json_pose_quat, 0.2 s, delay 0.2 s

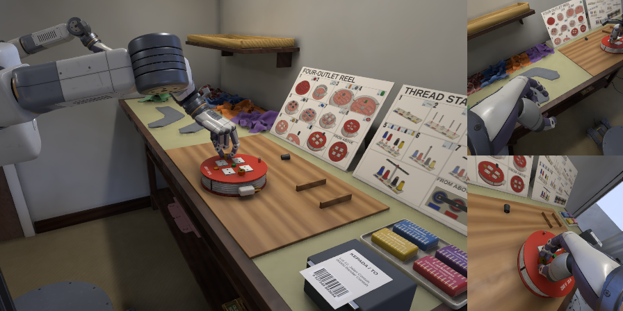R 593 -235 870, 8 -11 -99, 54 -83 14, 13, tips 14 33 124, 24 61 125, 6 60 125, -9 41 58, -21 40 53. L 422 360 1030, -10 -36 -93, -97 23 2, 27, tips 15 -14 124, 21 -77 125, 6 -34 76, -9 -32 67, -20 -34 61. Base. Camera 162 -966 1225, 49 78 -39, 85 -53 0
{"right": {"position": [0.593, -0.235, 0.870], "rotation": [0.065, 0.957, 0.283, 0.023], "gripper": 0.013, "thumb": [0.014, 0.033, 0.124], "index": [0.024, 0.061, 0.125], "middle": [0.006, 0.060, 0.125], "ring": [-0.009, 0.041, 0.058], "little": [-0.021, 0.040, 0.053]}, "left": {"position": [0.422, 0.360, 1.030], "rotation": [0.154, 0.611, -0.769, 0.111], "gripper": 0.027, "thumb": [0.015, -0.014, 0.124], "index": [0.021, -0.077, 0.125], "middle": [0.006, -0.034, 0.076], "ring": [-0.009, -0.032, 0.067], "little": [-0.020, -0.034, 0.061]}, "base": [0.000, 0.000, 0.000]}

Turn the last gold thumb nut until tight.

{"right": {"position": [0.594, -0.235, 0.870], "rotation": [0.069, 0.989, -0.132, -0.008], "gripper": 0.000, "thumb": [0.019, 0.058, 0.114], "index": [0.022, 0.050, 0.121], "middle": [0.005, 0.048, 0.119], "ring": [-0.010, 0.042, 0.057], "little": [-0.021, 0.041, 0.051]}, "left": {"middle": [0.006, -0.034, 0.077], "little": [-0.019, -0.034, 0.062]}}
